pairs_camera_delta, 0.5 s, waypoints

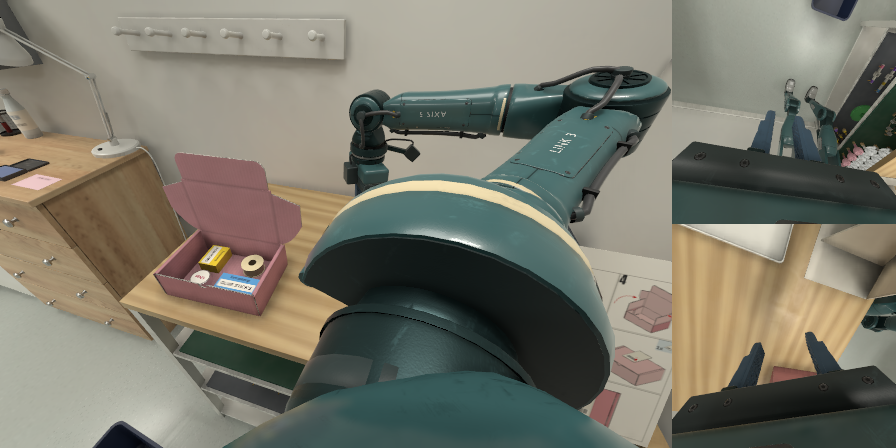R 62 -28 587, 1 81 59, 22 57 -79, 58. L -484 401 108, 23 80 55, 34 -60 73, 26. Base. Head -66 39. Camera 1411, 0 -78 -63

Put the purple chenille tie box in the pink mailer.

R: position x=+141 y=-43 z=+115 rotation rx=+0.3 ry=+20.9 rz=+5.1 | L: position x=+0 y=+0 z=+0 | base forward=+0 left=+0 turn_left=+0.0
